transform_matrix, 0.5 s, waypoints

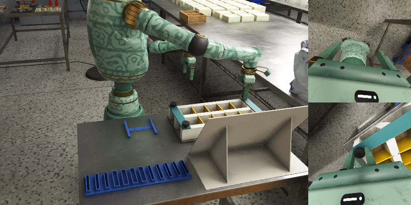R 550 -426 889, 0 0 -100, -36 -93 0, 31. L 412 13 836, 0 0 -100, 0 -100 0, 110. Base. Camera -201 -1587 1545, 21 86 -47, 97 -24 1
right matrix: 0.933 -0.361 0.001 0.550 -0.361 -0.933 0.003 -0.426 0.000 -0.003 -1.000 0.889; gripper: 0.031
left matrix: 1.000 0.001 -0.001 0.412 0.001 -1.000 0.000 0.013 -0.001 0.000 -1.000 0.836; gripper: 0.110
base: 0.000 0.000 0.000

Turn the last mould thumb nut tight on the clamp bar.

right matrix: 0.129 -0.992 0.002 0.551 -0.992 -0.129 0.001 -0.427 -0.001 -0.002 -1.000 0.889; gripper: 0.021
left matrix: 1.000 0.001 -0.001 0.411 0.001 -1.000 0.000 0.013 -0.001 0.000 -1.000 0.836
